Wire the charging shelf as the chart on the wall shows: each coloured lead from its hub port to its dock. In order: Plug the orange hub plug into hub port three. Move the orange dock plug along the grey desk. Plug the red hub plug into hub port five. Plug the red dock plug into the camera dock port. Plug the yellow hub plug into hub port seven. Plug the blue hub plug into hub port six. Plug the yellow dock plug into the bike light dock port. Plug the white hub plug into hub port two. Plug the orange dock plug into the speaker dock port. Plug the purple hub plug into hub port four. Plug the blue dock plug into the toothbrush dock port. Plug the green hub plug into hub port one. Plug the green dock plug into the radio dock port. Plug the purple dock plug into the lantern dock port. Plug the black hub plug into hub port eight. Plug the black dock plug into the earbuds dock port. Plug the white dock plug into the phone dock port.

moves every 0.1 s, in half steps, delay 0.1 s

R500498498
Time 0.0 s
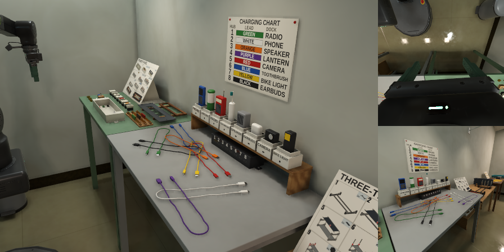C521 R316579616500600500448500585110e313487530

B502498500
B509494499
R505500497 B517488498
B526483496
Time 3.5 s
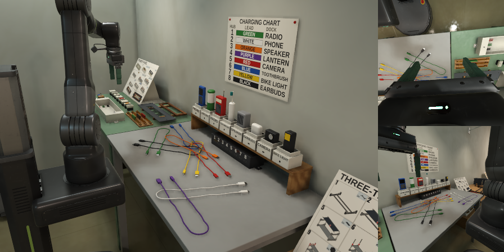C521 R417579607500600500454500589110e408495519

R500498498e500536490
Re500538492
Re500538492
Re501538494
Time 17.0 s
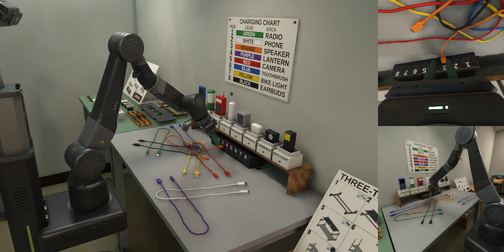C521 R536640562548587511476501597024e445529525

R474502468502562500500
R474502470502562502500
R474502470502564502500
R472502470502564502500
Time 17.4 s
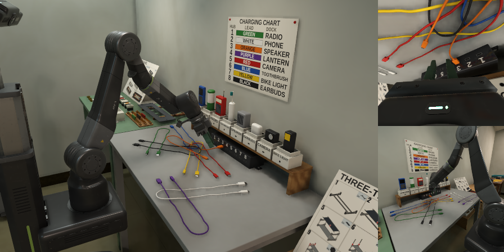C521 R530640555547588489523500597024e444529527

R472502470500562502500
R473502474500556502500
R479500481502540500500
R486500487500524500500
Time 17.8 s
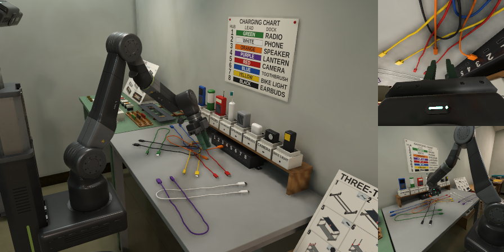C521 R525641550537588471562500578024e445530529

R491500492500514500500
hold
hold
hold
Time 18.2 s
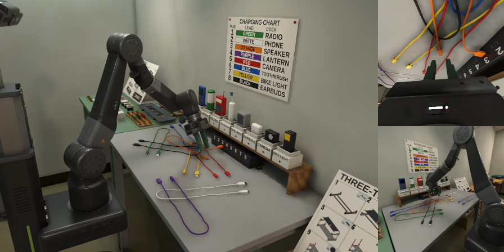C521 R523641549534588468569500573024e445530530

hold
R498498498
hold
R500498498
R500498498
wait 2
R498510498505498505500
R498522498510496510500
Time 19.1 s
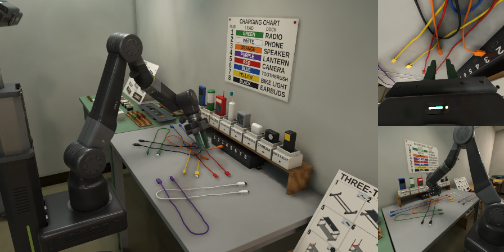C521 R523642548533589469568500573024e445530529

R500534498510496510500
R500538498508496510500
R498530498
R498518500
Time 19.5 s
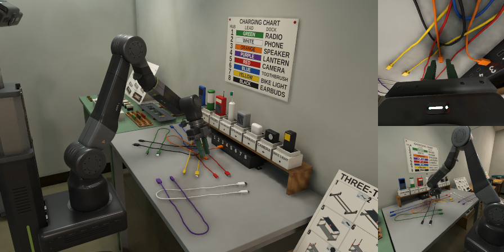C521 R524649548528593475566500575024e449532530

R496508499
hold
hold
R500498500502500500475
hold
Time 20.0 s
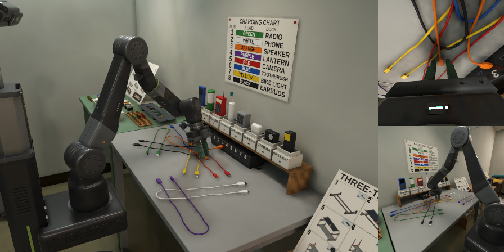C521 R524651548528593475566500575024e450532531

R498500498500500500500
hold
hold
hold
